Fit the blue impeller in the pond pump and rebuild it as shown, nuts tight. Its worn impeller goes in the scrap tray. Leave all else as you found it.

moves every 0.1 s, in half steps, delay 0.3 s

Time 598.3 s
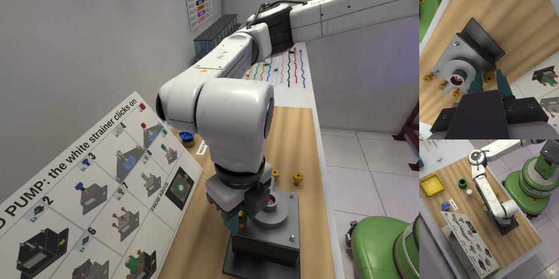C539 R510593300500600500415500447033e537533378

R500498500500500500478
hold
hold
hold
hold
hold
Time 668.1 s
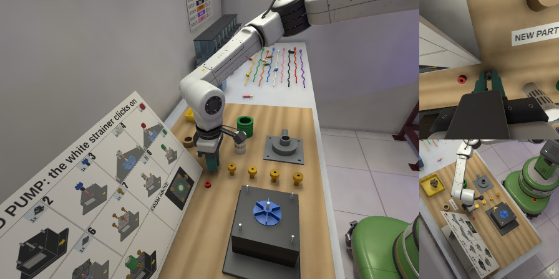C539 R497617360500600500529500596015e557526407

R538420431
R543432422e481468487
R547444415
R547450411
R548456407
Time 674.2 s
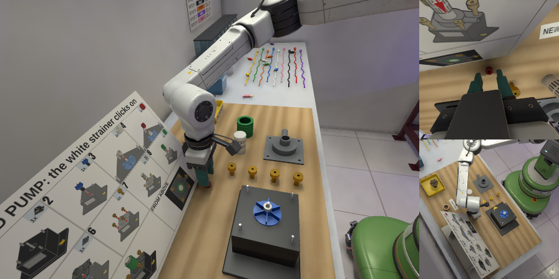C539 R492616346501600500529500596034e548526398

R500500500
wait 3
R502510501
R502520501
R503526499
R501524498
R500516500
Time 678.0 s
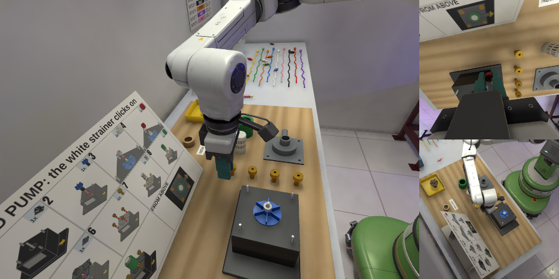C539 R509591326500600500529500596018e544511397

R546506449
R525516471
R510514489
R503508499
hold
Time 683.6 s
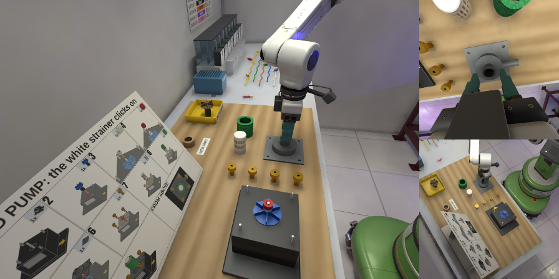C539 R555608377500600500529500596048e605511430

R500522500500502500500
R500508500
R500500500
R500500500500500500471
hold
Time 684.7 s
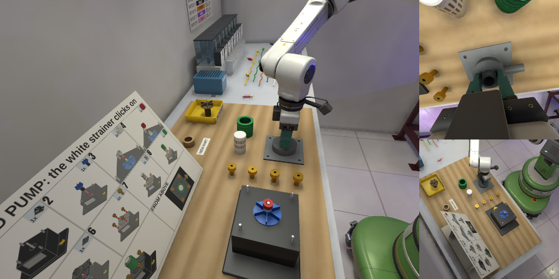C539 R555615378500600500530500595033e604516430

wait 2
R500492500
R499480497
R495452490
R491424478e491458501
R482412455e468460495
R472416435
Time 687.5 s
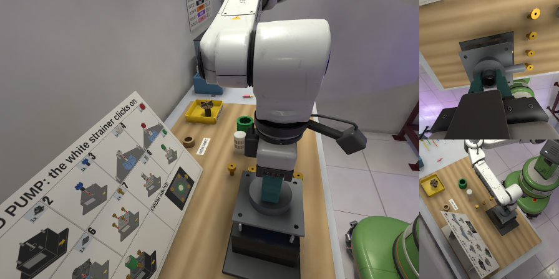C539 R524582308500600500529500596031e538506388

R500526500
R500528500
R500524500
R500518500
R500512500
R500510500
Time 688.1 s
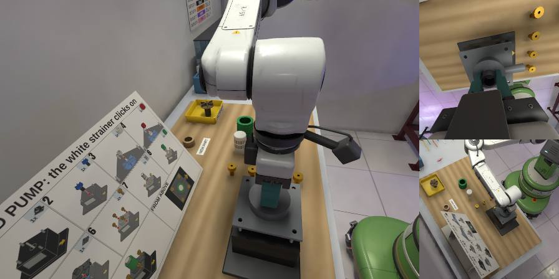C539 R524588308500600500529500596031e538510387

R500506500
hold
hold
hold
R502504501
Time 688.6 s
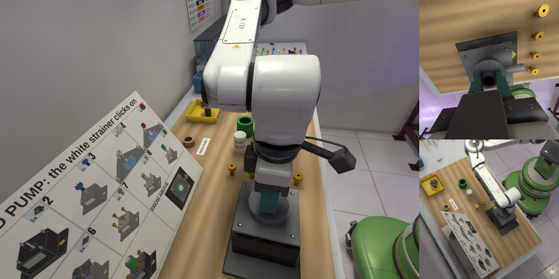C539 R524591308500600500529500596031e538512387

R502512501
R500516500
R498514499
hold
hold
R500502500500500500517
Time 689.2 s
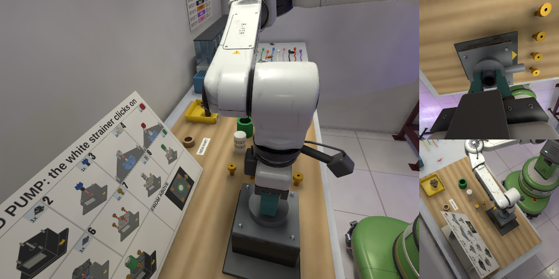C539 R524593308500600500529500596031e538513387

hold
hold
hold
hold
hold
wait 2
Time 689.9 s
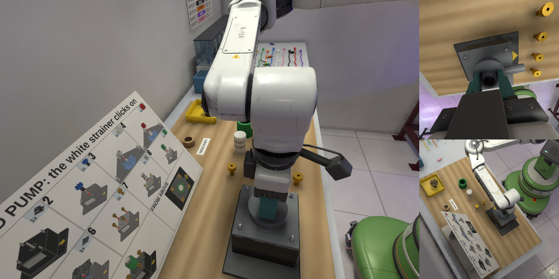C539 R524594308500600500529500596043e538514387

R500474500
R501450504500500500491
R494448521500502500500
R486464544
R480482569500502500500
R473498588500502500500
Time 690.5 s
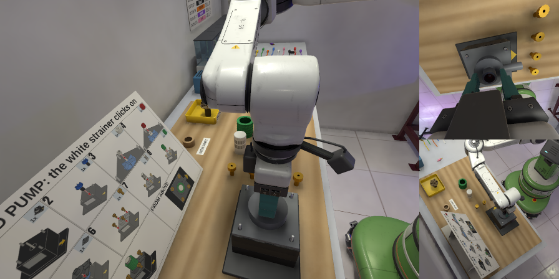C539 R524588309500600500529500596048e539509389

R469514597500504500500
R469524597
R473532594500502500500
R474540591500502500500
R474552584500504500500e541532534
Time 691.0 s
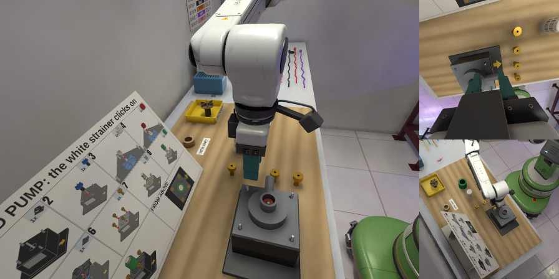C539 R518586327500600500531500595039e548507401

R476564574e534542525
R482572555502502501500
R490572535502502501500
R495554515
R498530506
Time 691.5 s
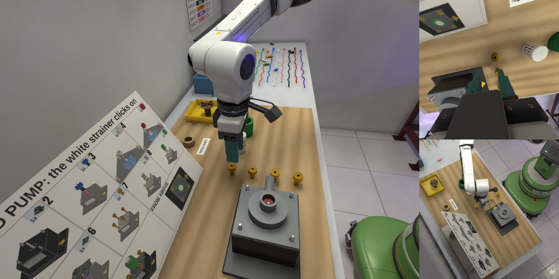C539 R511600351500600500534500594039e561516412

R500510500
hold
hold
hold
hold
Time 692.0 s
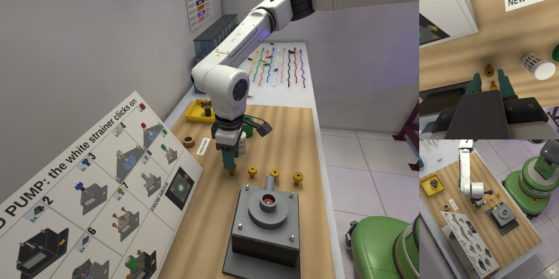C539 R510610354500600500534500594039e561520411

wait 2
R500512500
R500526500
R500532500
R500528500
R500518500
hold
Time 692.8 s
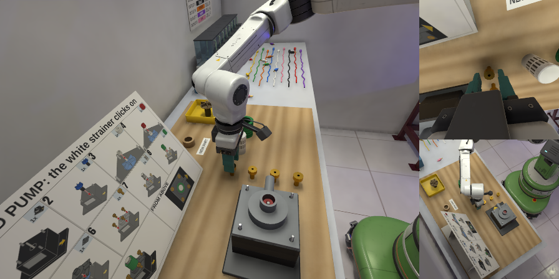C539 R510614355500600500534500594039e561522411

hold
R502498501500500500472
hold
hold
hold
hold
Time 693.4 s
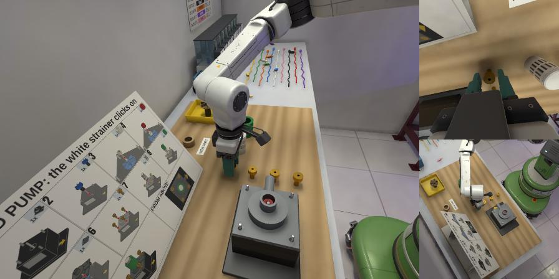C539 R510616355500600500534500594039e560524410

hold
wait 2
R500492500
R499482497499498502500
R499456491500486500500
R500434481500472500500
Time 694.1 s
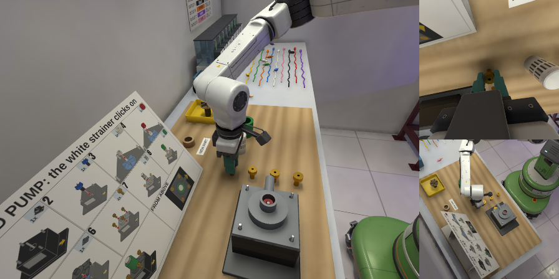C539 R510616355500600500534500594023e561524410

R501422462500462500500
R501422443500458500500
R500430428501456498500
R500438417501456498500e455476460
R500448411500456500500e451480453
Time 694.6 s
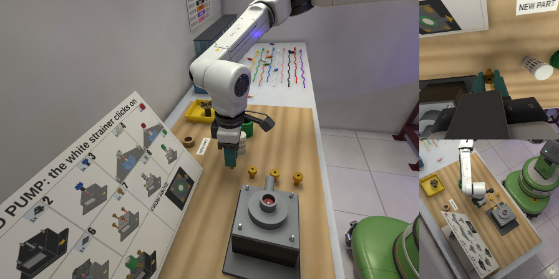C539 R510602349499600500514500599023e557513409

R501456407500456500500
R500464404498456499500
R501470403498456499500
R502478401500458500500
R499486402500458500500
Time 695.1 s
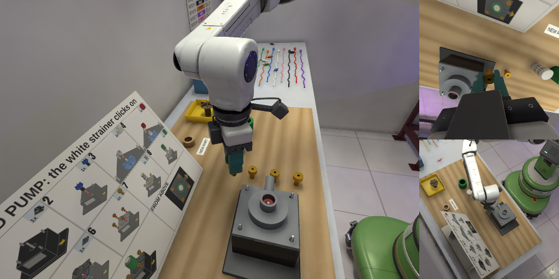C539 R510589329500600501477499597023e546508399

R499500419500464500500
R501514443500472500500
R502518471499484502500
R500516489
R501508498
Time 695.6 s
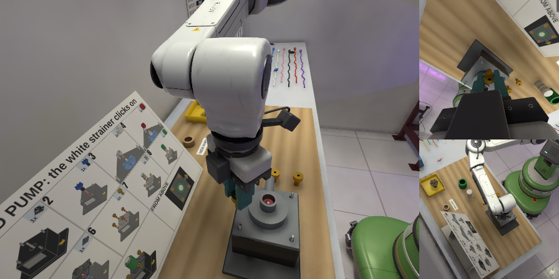C539 R510584304500600500443500582023e534507381

R500502500
hold
hold
hold
R500506500
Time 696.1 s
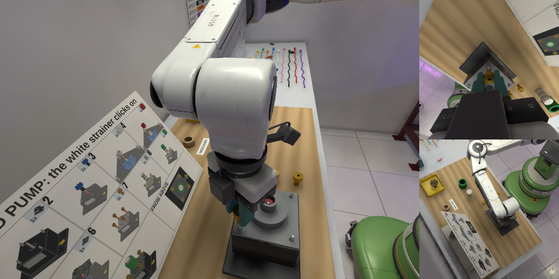C539 R510587300500600500437500578023e532509377

R501514498
R503518499
R502518501
R500518500
R500516500
R500510500
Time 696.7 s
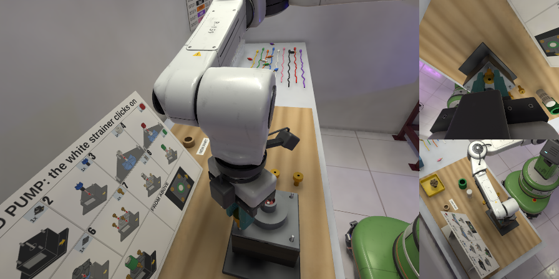C539 R510591300500600500437500578023e532511377

hold
hold
R500504500500546500500
R500504500500592500500
R500504500500614500500
R500504500498616499500
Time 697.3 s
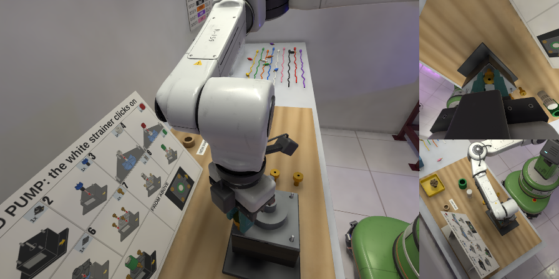C539 R510593300500600500440500580023e532512376

R500504500498616499500
R500504500500616500500
R500504500500618500500e503518503
R500504500499618502500
R500504500499616502500
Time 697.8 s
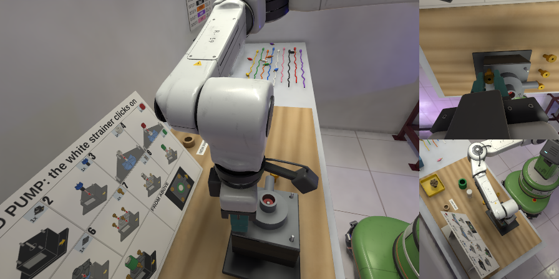C539 R510593300500600500535500594023e532513377

R500504500500616500500
R500504500500616500500
R500504500499616502500
R500504500499616502500
R500504500500616500500
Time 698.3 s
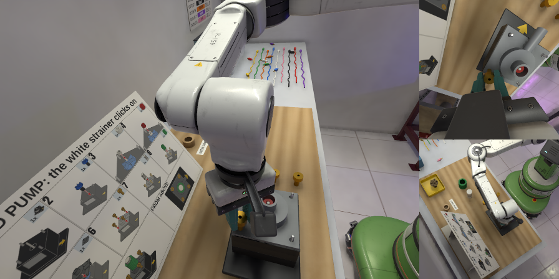C539 R510593300500600500596500526023e533516377

R500504500500616500500
R498504499499616502500
R498504499500618500500
R498504499500618500500e504524501
R498504499499616502500
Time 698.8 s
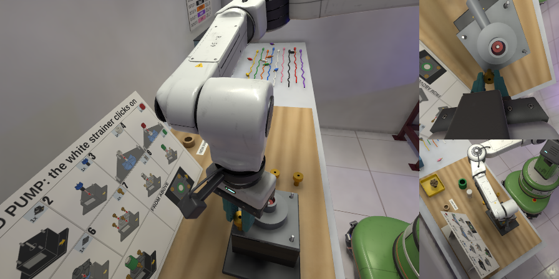C539 R510593300500600500572500430023e533518378

R500504500500616500500
R497504501500616500500
R499504502500616500500
R499504502500616500500
R500504500500610500500
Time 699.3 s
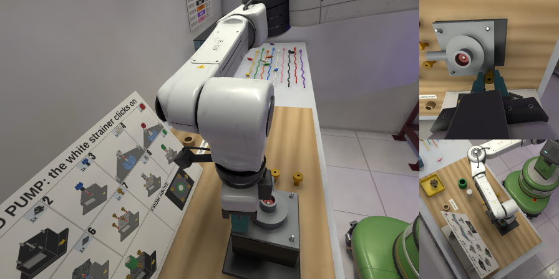C539 R510593300500600500476500403023e534522378

R500504500500572500500
hold
hold
hold
R499504502500500500510
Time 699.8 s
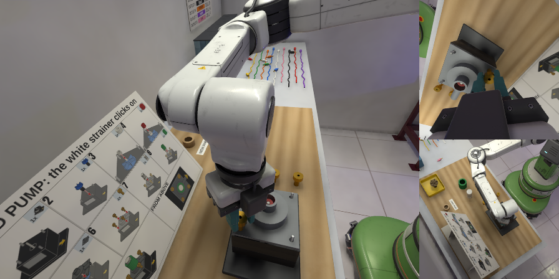C539 R510593300500600500408500460023e535526379

hold
hold
hold
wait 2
R500498500500476500500
R500498500500432500500
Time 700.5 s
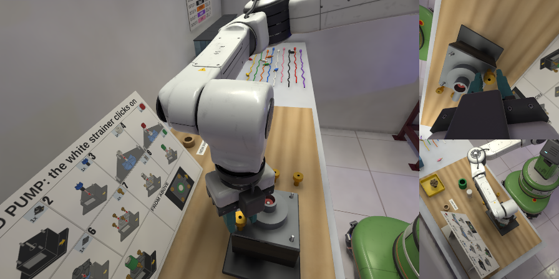C539 R510594300500600500407500462033e535526379

R501498498500398500500
R500500500500386500500
R500500500500386500500
R500498500500386500500e498492499
R500498500500386500500
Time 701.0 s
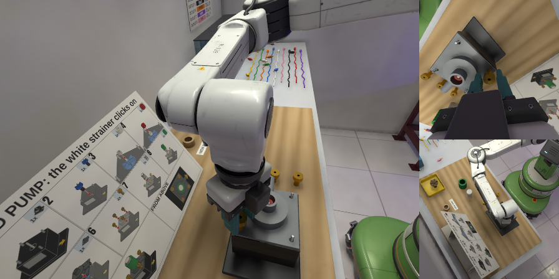C539 R510593300500600500439500421033e534523378

R502500501500384500500
R500500500500384500500
R500498500500386500500
R500498500500386500500
R502500501500384500500
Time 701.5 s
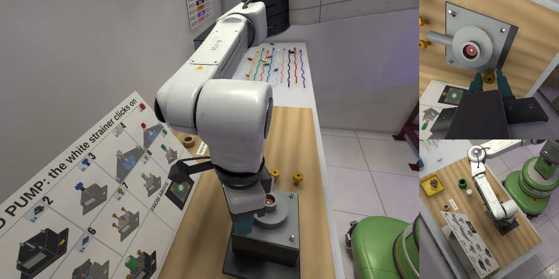C539 R510593300500600500528500404033e533520378

R500500500500384500500
R500498500500386500500
R500498500498386499500
R500500500498386499500
R500500500500386500500
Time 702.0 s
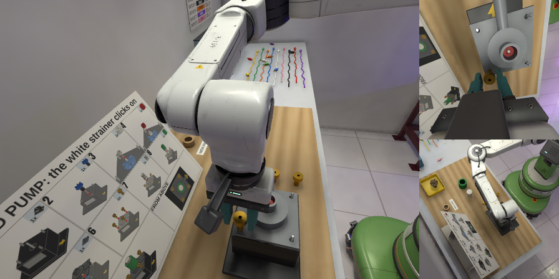C539 R510593300500600501599500486033e532516377

R501498498500384500500
R500498500500384500500e500498500
R500500500500386500500
R502500501500386500500
R500498500500386500500
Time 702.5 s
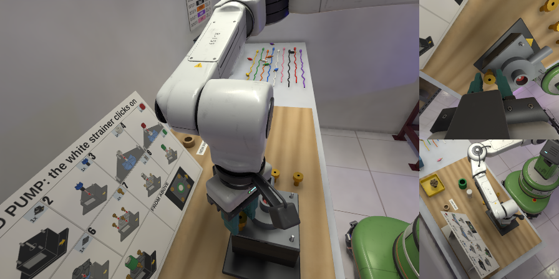C539 R510593300500600500570500571033e532514377

R500498500500386500500
R500500500500384500500
R502500501500410500500
R500498500500454500500
R500498500
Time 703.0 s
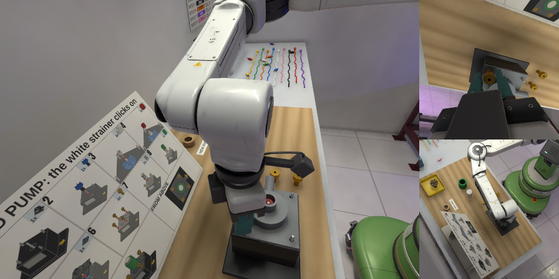C539 R510593300500600500464500593033e532512377

hold
R500500500500502500478
hold
hold
hold
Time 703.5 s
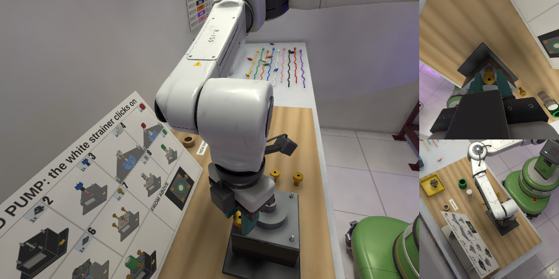C539 R510593300500600500437500578033e532512377

hold
hold
hold
hold
R500498500500524500500
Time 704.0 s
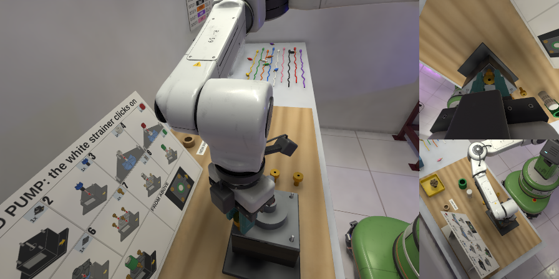C539 R510593300500600500438500578025e532512376

R500498500502568501500
R500498500502602501500
R500498500500614500500e502510505
R500498500500614500500
R500498500500614500500
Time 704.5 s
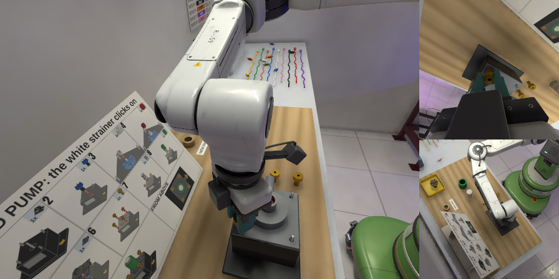C539 R510593300500600500475500597025e532512376

R500498500500616500500
R500500500500616500500
R500500500500614500500
R500498500500614500500e502514501
R500498500500616500500
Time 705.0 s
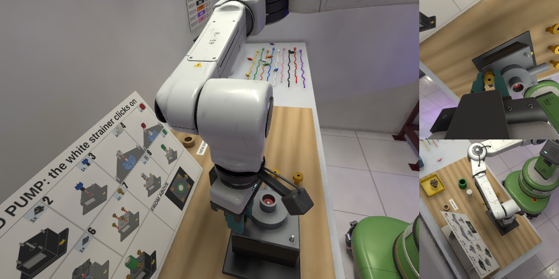C539 R510593300500600500563500577025e532514377

R500498500500616500500
R500498500500614500500
R500500500500614500500
R500500500500616500500
R500498500500616500500
